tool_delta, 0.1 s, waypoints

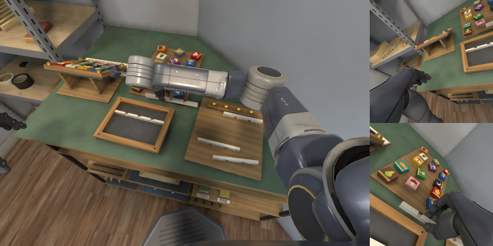R -77 493 441, 6 100 -2, 27 0 96, 4, tips 15 36 125, 24 55 126, 6 55 126, -10 42 56, -22 42 51. L -410 377 182, 0 100 0, 23 0 -97, 96, tips 15 12 123, 21 -106 124, 4 -106 125, -13 -107 122, -28 -104 102. Base. Head -13 57. Camera 580, 0 84 55, 100 0 0

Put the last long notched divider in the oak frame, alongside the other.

R582416497498497499496t503523491i498490496m500489494r500500500l500500500 L500500500500500500500 B501500500 E505498
